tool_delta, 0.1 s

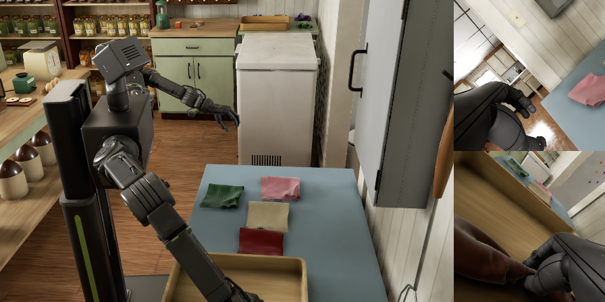R 19 894 772, 4 100 9, 36 -10 93, 0, tips 12 32 105, 20 40 105, 5 41 105, -8 36 48, -18 35 43. L -4 748 1605, 47 87 -15, -83 50 26, 34, tips 12 -16 104, 20 -62 106, 5 -63 105, -8 -34 55, -18 -33 50. Base. Camera 1675, -1 47 88, 100 3 0

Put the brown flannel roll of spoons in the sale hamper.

R500502499503500500500t501502499i500505500m501504500r500499504l500499504 L500500500500500500501t500500500i500499500m500500500r500500500l501501500 B500500500
